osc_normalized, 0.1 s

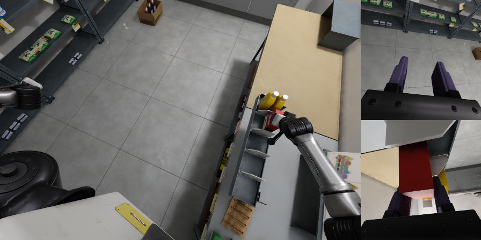R 689 -212 1135, 57 10 -82, -18 98 0, 40. L 130 758 1282, 6 88 -46, 99 1 13, 44. Base. Head 34 69. Camera 206 32 1799, 30 20 -93, 57 -82 0

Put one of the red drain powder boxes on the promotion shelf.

[-0.006, 0.003, -0.015, -0.006, -0.003, -0.001, 0.36, 0.000, 0.000, 0.000, 0.000, 0.000, 0.000, 0.06, 0.000, 0.000, 0.000, 0.000, 0.000]
